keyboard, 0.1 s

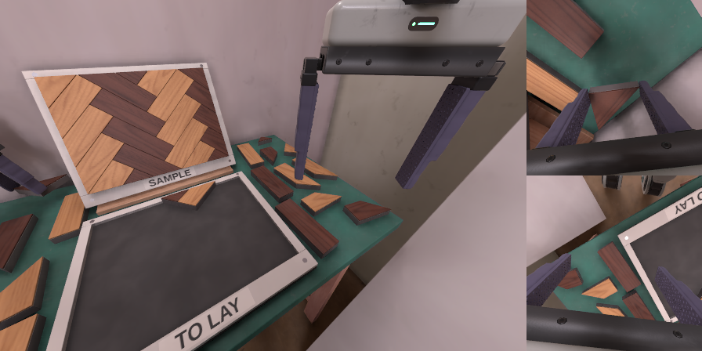R 120 141 193, 0 100 0, -99 0 14, 128. L -634 305 353, 2 98 18, -99 0 13, 75. Base. Camera 373, 0 60 80, 100 0 0

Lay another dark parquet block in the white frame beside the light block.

L> d10 r2 s19 e8 x10
